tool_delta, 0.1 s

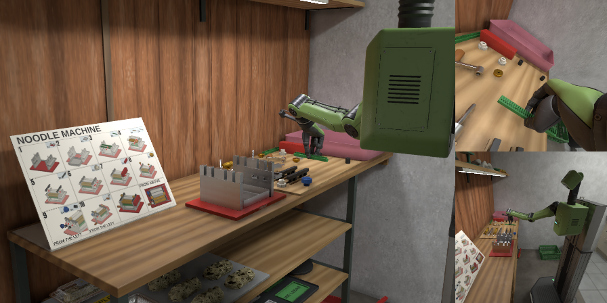R 322 389 1681, -2 100 -4, 71 4 71, 9, tips 15 35 124, 24 59 126, 6 60 125, -10 42 57. Base. Camera 469, 0 22 98, 100 0 0

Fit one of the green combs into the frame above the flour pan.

R499499461500499500491t502515495i499492497m500493497r499501499 B500500500
